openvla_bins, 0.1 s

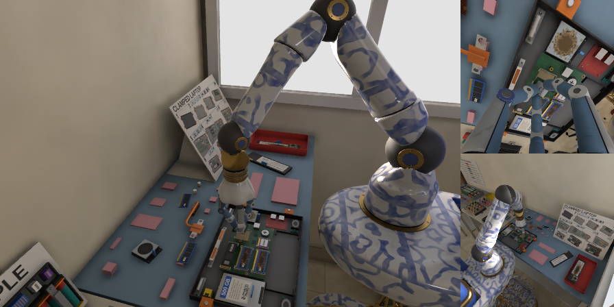R 19 186 775, 4 88 47, 94 12 -30, 13, tips 0 -6 145, 18 9 146, -16 8 146. Base. Camera 1401, 0 -87 -50

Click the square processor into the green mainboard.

129 129 129 128 127 127 0 128 128 128 128 128 128 128 128 128 128 128 128
